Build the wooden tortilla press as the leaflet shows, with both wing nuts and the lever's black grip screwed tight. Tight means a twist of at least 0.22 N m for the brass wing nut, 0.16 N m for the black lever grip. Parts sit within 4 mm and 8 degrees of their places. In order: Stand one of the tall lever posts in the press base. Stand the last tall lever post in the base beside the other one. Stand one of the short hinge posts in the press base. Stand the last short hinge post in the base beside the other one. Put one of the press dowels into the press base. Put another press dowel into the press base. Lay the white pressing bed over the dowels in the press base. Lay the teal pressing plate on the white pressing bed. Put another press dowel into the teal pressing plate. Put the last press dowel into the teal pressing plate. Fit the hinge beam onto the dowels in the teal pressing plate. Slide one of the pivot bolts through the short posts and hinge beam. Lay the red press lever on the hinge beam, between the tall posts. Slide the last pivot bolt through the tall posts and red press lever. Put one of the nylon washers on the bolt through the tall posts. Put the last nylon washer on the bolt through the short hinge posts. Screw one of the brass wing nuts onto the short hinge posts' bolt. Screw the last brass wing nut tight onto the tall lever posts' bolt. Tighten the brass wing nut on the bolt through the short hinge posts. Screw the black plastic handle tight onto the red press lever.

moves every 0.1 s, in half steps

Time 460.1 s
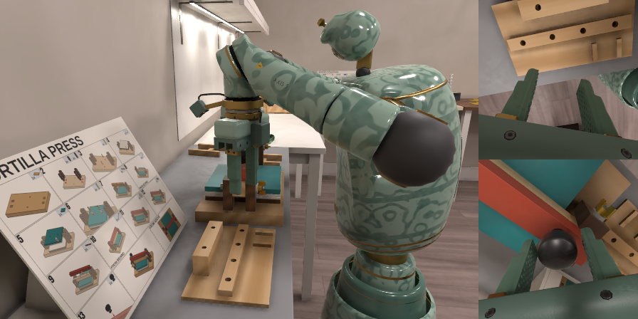C517 R500564462499600501576501435050e523508530 L501559398500600500554500584044e552529355

R500498502500380500500
R500500502502378500500
R500500500502378500500
R502498500502380500500
R502498500500380500500
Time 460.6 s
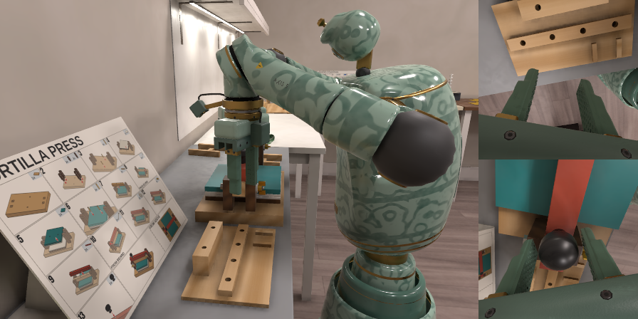C517 R500564462499600501592501540050e524507530 L501559398500600500554500584044e552529355

R502498500500380498500
R500500500502380498500
R500500500502380500500
R502500500500378500500
R502498502500388500460
